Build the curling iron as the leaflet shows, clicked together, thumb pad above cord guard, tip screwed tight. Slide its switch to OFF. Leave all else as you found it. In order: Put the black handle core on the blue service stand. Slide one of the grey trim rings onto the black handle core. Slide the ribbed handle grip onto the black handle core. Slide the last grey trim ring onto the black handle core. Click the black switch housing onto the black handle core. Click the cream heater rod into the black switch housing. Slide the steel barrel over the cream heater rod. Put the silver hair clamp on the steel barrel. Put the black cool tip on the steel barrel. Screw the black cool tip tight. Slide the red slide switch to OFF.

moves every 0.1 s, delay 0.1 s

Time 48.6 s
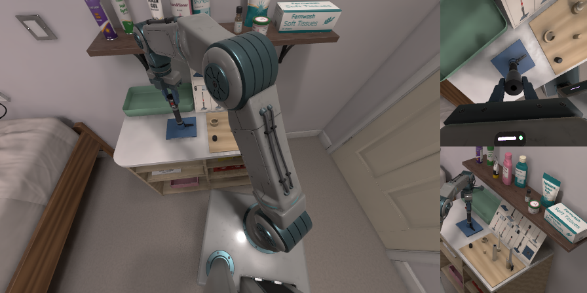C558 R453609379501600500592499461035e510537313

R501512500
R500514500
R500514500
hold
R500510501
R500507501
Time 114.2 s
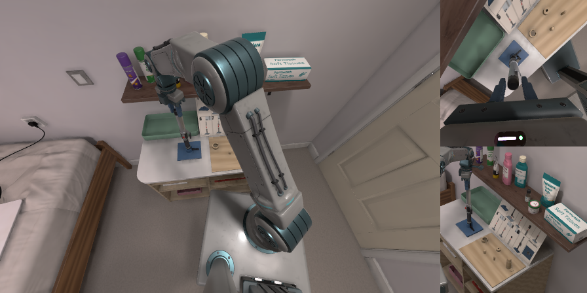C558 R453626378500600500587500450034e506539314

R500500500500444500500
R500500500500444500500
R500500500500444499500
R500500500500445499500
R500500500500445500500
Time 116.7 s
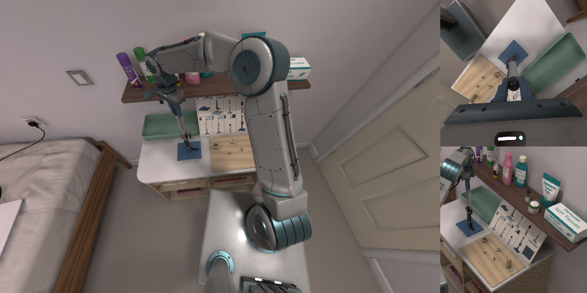C557 R453626378500600501424499564022e521543327

R500500499500552500500
R500500500500552500500
R500500500500551500500
R501500500500551501500
R501500500500551501500
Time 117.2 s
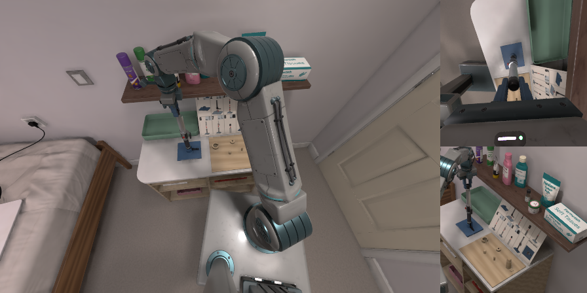C558 R453626378500600501508499600022e516541322

R500500500500551500500
R500500500500551500500
R500500500500549501500
R500501500500538501500
R500501500500527500500
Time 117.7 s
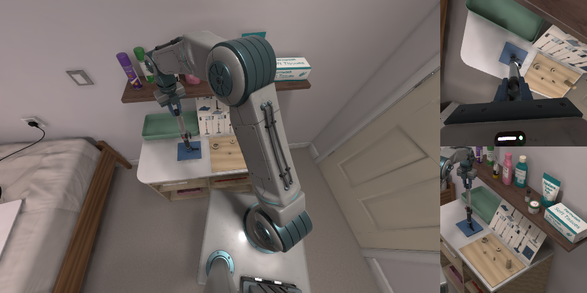C558 R453626378500600501585499552022e511540318

R500502500500521500500
R500502500500519500500
R500503500500519501500
R500503500500520501500
R500504500500520500500
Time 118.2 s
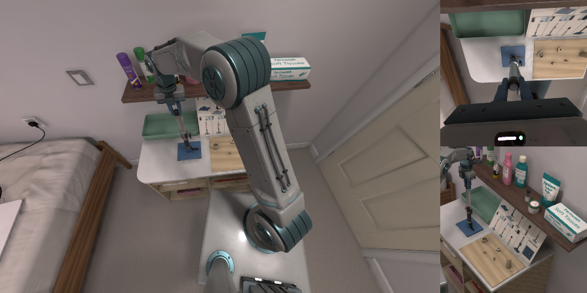C557 R453626378500600501599500512022e509540316

R500504500500519500500
R500504500500519500500
R500504500500519500500
R500504500500519500500
R500504500500520500500
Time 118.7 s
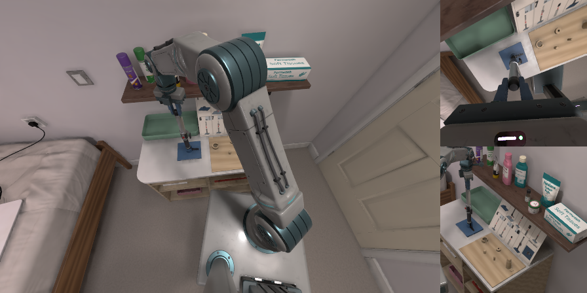C557 R453626379500600501597500476022e507540315

R500504500500520500500
R500504500500519500500
R500504500500519500500
R500504500500519500500
R501504500500520500500
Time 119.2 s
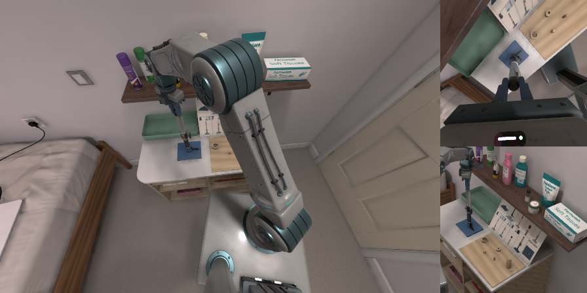C557 R453626378500600500582500442022e505540313

R501504500500520501500
R500504500500519500500
R500504500500519500500
R500504500500520500500
R500504499500520500500
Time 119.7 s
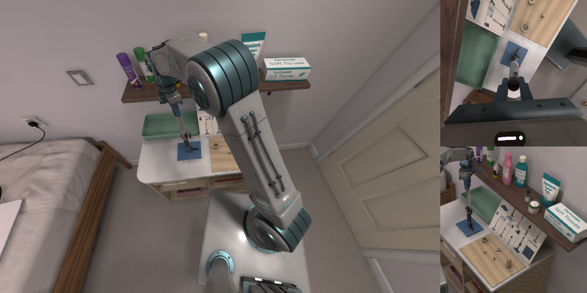C557 R453626379500600500556500417022e503540312

R500504500500519500500
R500500500500500500500
hold
hold
hold
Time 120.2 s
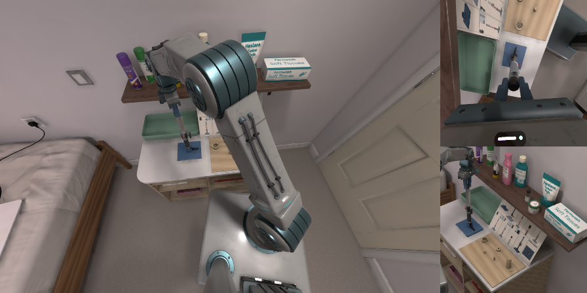C558 R453626378500600500542500409022e502540311

hold
R500500500500501500500
R500502500500505500500
R500503500500510500500
R500503500500512500500
R500504500500513500500
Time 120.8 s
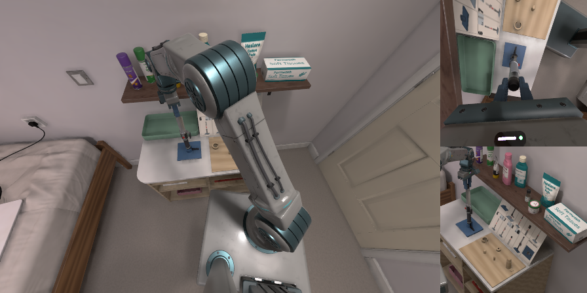C557 R453626378500600500536500407022e502540311

R500504500500513500500
R500504500500513500500
R500504500500513500500
R500504500500512500500
R500504500500509500500
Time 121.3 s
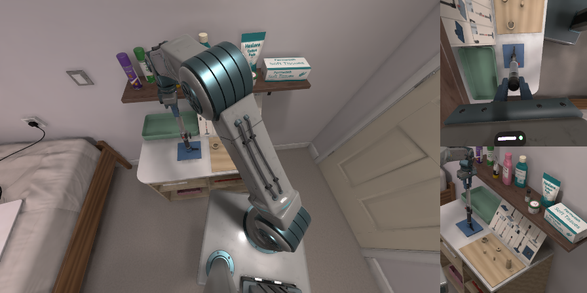C557 R453626378500600500514500401022e501540310

R500504500500507500500
R501504500500506500500
R501504500500505500500
R500504500500505500500
R500504500500505500500
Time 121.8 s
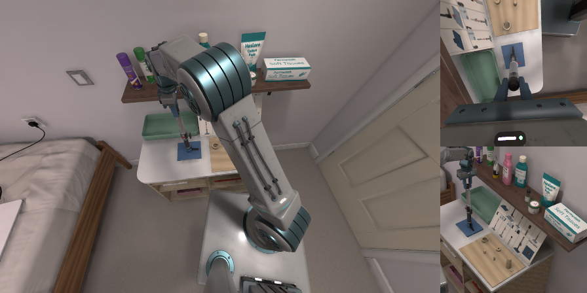C557 R453626378500600500502500400022e500540309

R500504500500505500500
R500504500500505500500
R500505500500504500500
R500505500500504500500
R500505500500505500500
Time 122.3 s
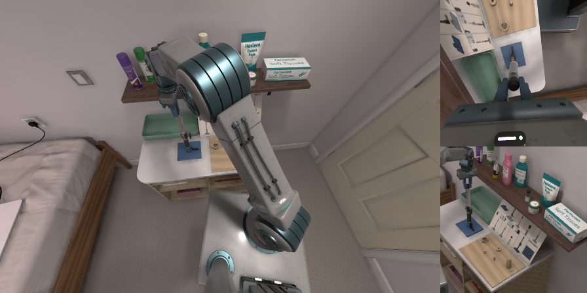C557 R453626378500600500495500400022e500540309

R500505500500505500500
hold
hold
R500500501500500500500
hold
